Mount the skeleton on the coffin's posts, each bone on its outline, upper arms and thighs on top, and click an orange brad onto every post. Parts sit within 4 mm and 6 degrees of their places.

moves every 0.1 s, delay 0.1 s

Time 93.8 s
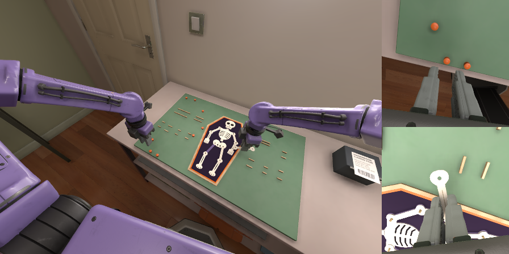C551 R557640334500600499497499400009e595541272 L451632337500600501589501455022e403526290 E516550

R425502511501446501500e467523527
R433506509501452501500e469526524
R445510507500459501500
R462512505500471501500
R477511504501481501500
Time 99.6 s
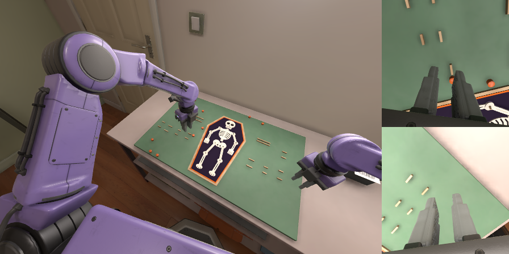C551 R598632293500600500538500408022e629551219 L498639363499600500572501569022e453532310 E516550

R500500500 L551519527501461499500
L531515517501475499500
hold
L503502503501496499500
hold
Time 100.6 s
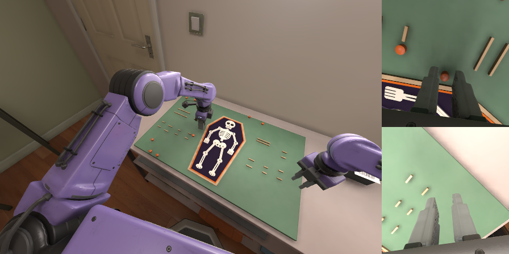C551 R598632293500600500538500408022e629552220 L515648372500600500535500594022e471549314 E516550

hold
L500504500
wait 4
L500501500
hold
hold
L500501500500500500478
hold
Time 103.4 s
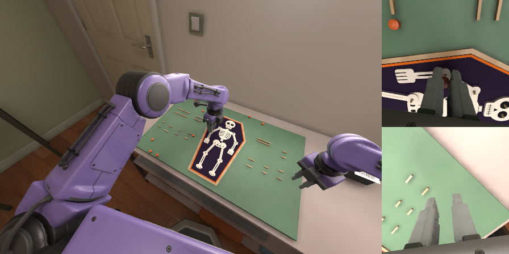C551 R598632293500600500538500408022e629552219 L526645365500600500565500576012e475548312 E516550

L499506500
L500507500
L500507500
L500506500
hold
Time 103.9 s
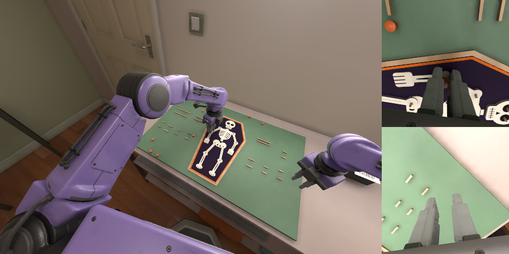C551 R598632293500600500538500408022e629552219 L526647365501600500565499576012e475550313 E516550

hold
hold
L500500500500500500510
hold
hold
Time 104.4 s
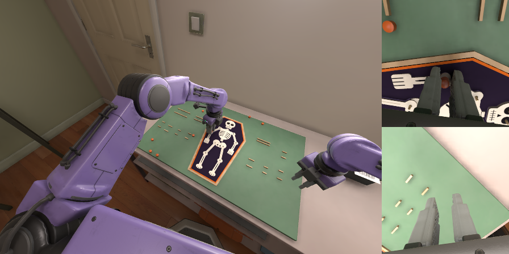C551 R598632293500600500538500408022e629552219 L526648365501600500565499576022e475550313 E516550

hold
L500499500
L500493500
L501487500
L506487504
L512493506
L511501506
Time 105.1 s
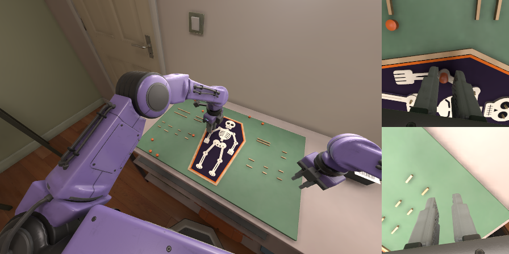C551 R598632293500600500538500408022e629552220 L526645365501600500565499576022e475549312 E516550

L507506504
L502511501
L500513500500500500500
L499516499
L500520499
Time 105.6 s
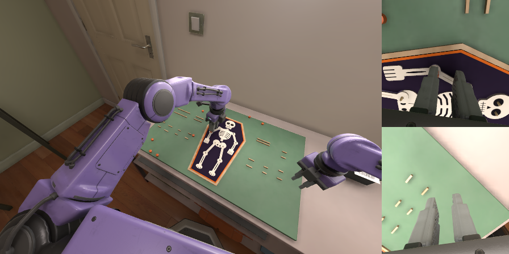C550 R598632293500600500538500408022e629552220 L530646367501600501565499576022e477553313 E516550

L499520500
hold
hold
L499506500
L497493499499499500500
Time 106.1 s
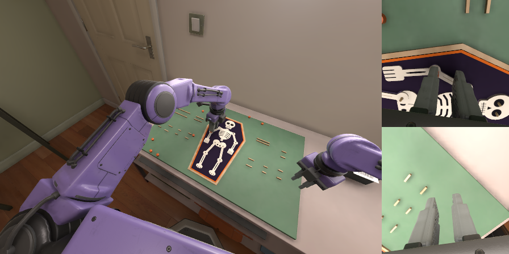C550 R598632294500600500538500408022e629552221 L530646368500600501565499576022e478555315 E516550

L486485496499497500500
L472479492500494500500
L454483485501492500500
L441493481501490500500
L442507483500489500500
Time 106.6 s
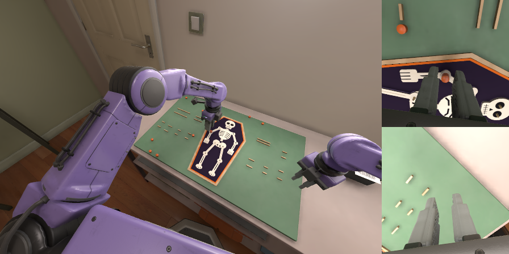C551 R598632293500600500538500408022e629552220 L521641365500600500561500579022e472544312 E516550

L452515486499491500500
L470513491499494500500
L486507495
hold
hold
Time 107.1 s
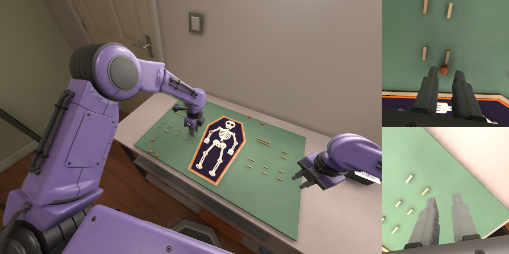C551 R598632293500600500538500408022e629552219 L504645359501600500551500586022e463535310 E516550

hold
L500508500
L500516500500500501500
L500519500
L500516500
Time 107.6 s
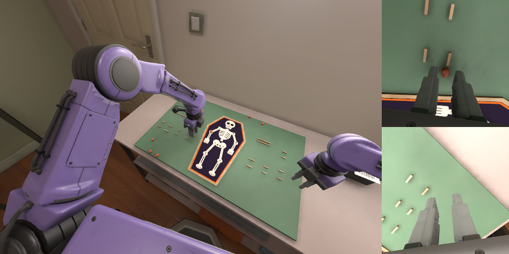C551 R598632293500600500538500408022e629552220 L503647359500600500551500586022e463536311 E516550

L500509500
hold
hold
hold
L499501500500500500478
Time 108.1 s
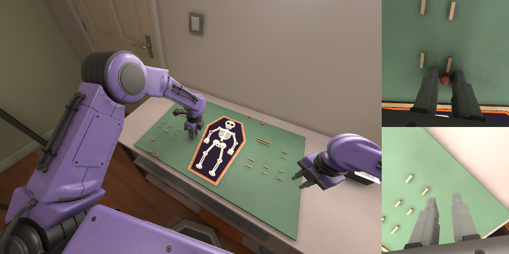C551 R598632293500600500538500408022e629552220 L503651359500600500551500586022e465539312 E516550

hold
hold
hold
L500499500
L500487500
L502474499500502500500
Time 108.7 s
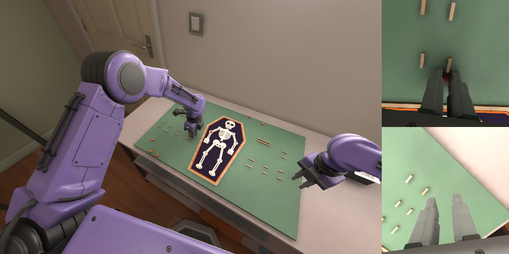C551 R598632293500600500538500408022e629552220 L503651359500600500551500586012e464538312 E516550

L512469494500510500500
L526474487500520500500
L543485480500532500500
L555495475500539500500
L555504475500539500500
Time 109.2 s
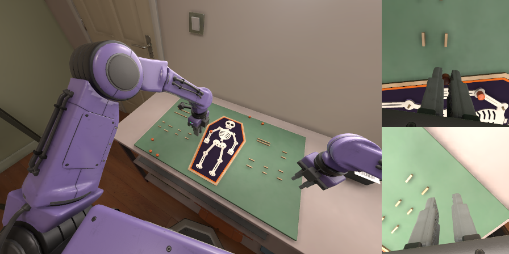C551 R598632293500600500538500408022e629552220 L511641356500600500567500574012e465534309 E516550

L548510478500534500500
L533512484500525499500
L520511490500516499500
L509507495500508499500
hold
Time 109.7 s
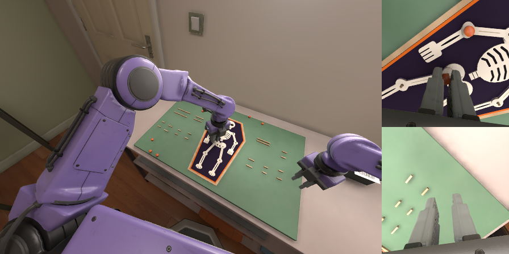C551 R598632293500600500538500408022e629552220 L529644347500600500593500536012e473540309 E516550

hold
hold
L500502500
L500504500499500500500
L500506500
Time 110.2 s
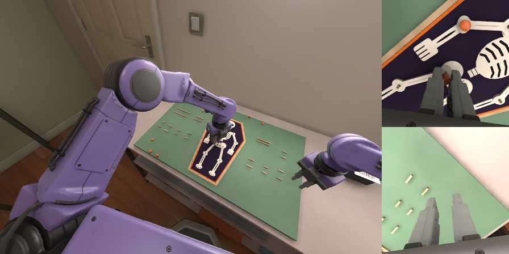C551 R598632293500600500538500408022e629552220 L530645346500600500594500533012e473541309 E516550

L500507500
L500506500
L500506500
hold
hold
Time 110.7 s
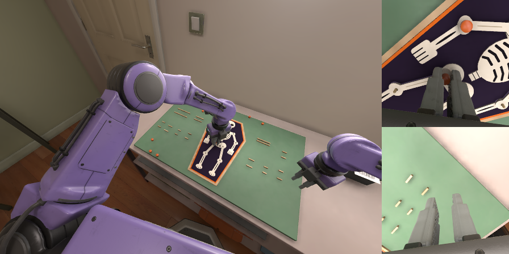C551 R598632293500600500538500408022e629552220 L530648347500600499594500533012e474543310 E516550

hold
hold
L500500500500500500510
hold
hold
hold
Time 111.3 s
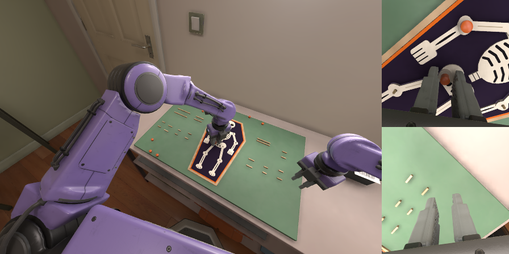C551 R598632293500600500538500408022e629552219 L530648347500600499594500533022e474543310 E516550

L499496500
L499489500
L503486501
L510490503
L513497504
L510504503
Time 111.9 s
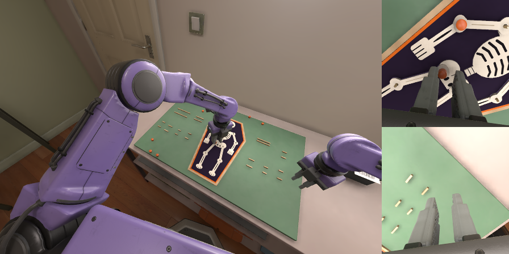C551 R598632293500600500538500408022e629552220 L532644347500600499594500533022e474542310 E516550

L504509501
L501511500
L499513500
L499517500
L500519500
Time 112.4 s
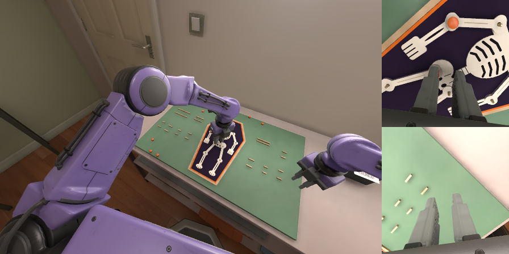C550 R598632294500600500538500408022e629552220 L534646349500600500594500533022e476545311 E516550

hold
hold
hold
L499505500
L497493500
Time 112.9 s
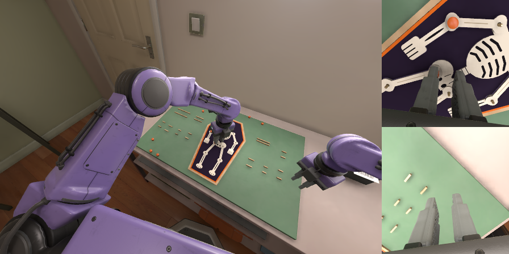C550 R598632294500600500538500408022e629552221 L534646349499600500594501533022e477545311 E516550

L484485497
L467479492
L445482486
L430490482
L421497481500500500500
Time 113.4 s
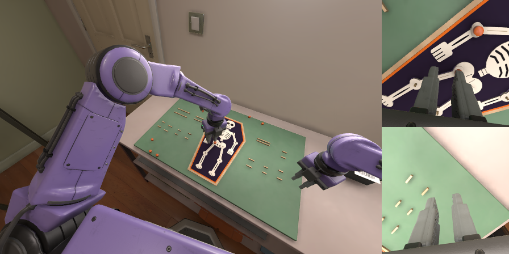C551 R598632293500600500538500408022e629552220 L521641345500600500594500533022e468536309 E516550

L419500481
L418500480
L417500479
L417501478
L419503479
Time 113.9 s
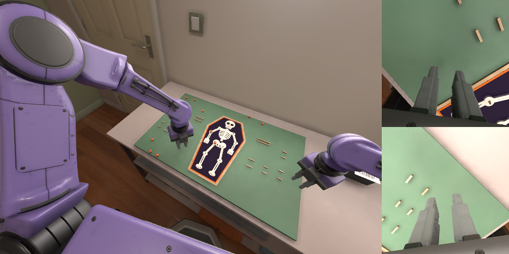C551 R598632293500600500538500408022e629552220 L486640337501600500594499533022e445523303 E516550

L430510482
L443515486
L465514491e489500497
L483508496
hold
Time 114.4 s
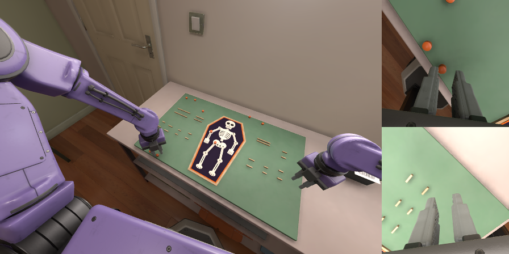C551 R598632293500600500538500408022e629552219 L462644330501600500594499533022e429519298 E516550

hold
hold
L499508500
L499515501
L499518501
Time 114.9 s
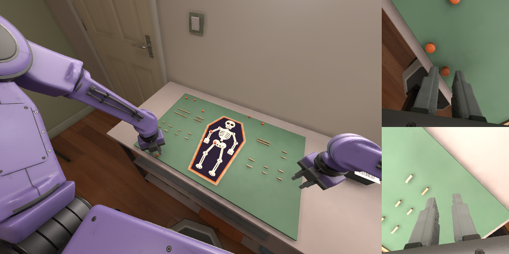C551 R598632293500600500538500408022e629552220 L461646330500600500594500533022e430520298 E516550

L500515501
L500510500
hold
hold
hold
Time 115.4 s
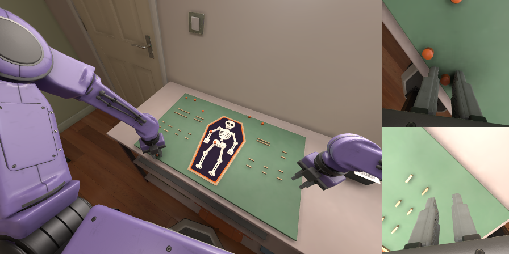C551 R598632293500600500538500408022e629552220 L461651331500600500594500533022e433522302 E516550

hold
L499501499500500500478
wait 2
L500501500
L500494500
L500480500
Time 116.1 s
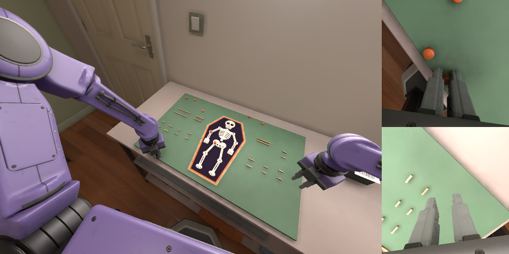C551 R598632293500600500538500408022e629552220 L460651330500600500594500533012e433522302 E516550

L508471501
L521471501
L540479501
L557489503
L569496503
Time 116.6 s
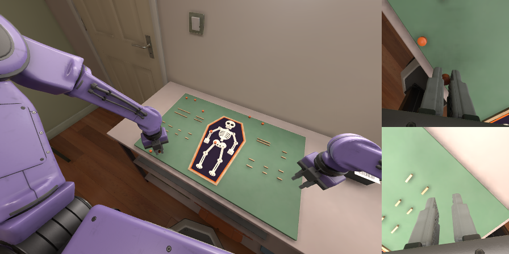C551 R598632293500600500538500408022e629552220 L467641331500600500594500533012e432518297 E516550

L574499503
L576500502
L576501502
L571504502
L561509502
